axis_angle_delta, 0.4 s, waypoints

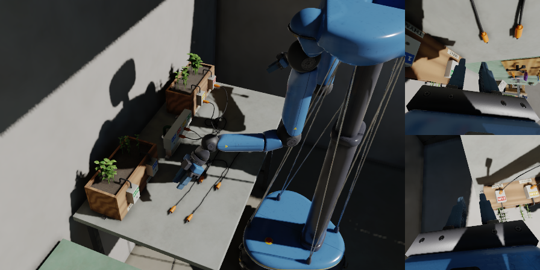R 412 -439 178, 70 9 -70, -13 99 0, 30. L 419 518 124, 35 57 -74, -85 52 0, 30. Base. Camera -209 1413 1350, 37 -65 -66, -86 -50 1

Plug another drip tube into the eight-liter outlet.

right rotation: -0.02 -0.45 -0.89 0.1
left position: 0.0 3.2 -2.1; rotation: -0.09 0.03 1.00 28.1
base: 0.0 0.0 0.0
